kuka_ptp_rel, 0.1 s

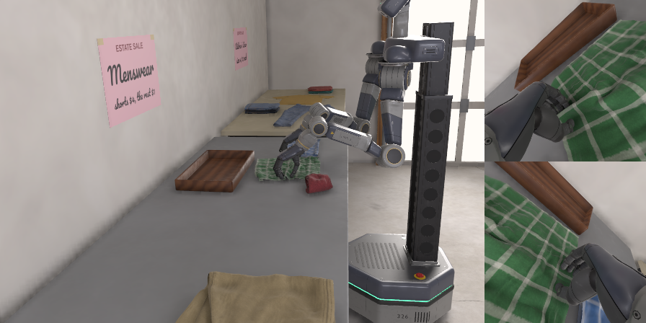R joints -38 28 -9 82 -24 -82 45, 486 80 775, 3 0 -100, 100 -2 3, 30, tips 15 27 123, 21 70 125, 4 74 125, -13 69 122, -27 72 109. L joints 68 20 -56 101 23 -73 -8, 492 313 774, 4 0 -100, -100 2 -4, 23, tips 16 -32 123, 21 -67 125, 4 -72 125, -13 -67 122, -27 -69 109. Torso joints 514. Base. Camera 389 1973 1357, 16 -94 -30, -99 -15 -5

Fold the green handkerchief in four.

R: PTP_REL {A1 -0.04, A2 0.15, A3 0.00, A4 -0.24, A5 0.00, A6 0.07, A7 0.07}
R: GRIP(20.0)
R: SET_thumb({thumb_x -1.0, thumb_y -2.0, thumb_z 1.9})
R: SET_index({index_x 0.0, index_y 1.6, index_z 0.5})
R: SET_ring({ring_x 0.0, ring_y -1.2, ring_z 0.0})
R: SET_little({little_x 0.0, little_y -1.2, little_z 0.0})
L: PTP_REL {A1 -0.31, A2 0.19, A3 0.01, A4 -0.11, A5 -0.05, A6 0.04, A7 0.32}
L: GRIP(21.7)
L: SET_thumb({thumb_x 0.7, thumb_y -2.7, thumb_z -0.8})
L: SET_index({index_x 0.0, index_y 1.2, index_z -0.1})
L: SET_middle({middle_x 0.0, middle_y 1.8, middle_z 0.0})
